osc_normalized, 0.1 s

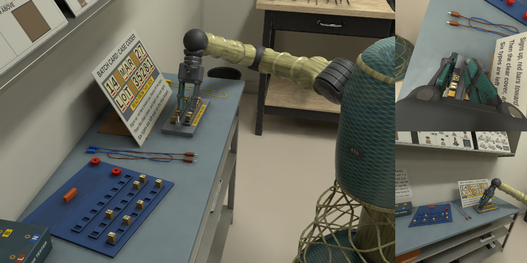R 515 -493 97, 38 37 -85, 70 -72 0, 26. Base. Camera 1295 830 939, -45 -72 -52, -85 53 1

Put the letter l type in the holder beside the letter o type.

[0.087, 0.075, 0.023, 0.003, -0.009, -0.007, 0.53, 0.000, 0.000, 0.000]
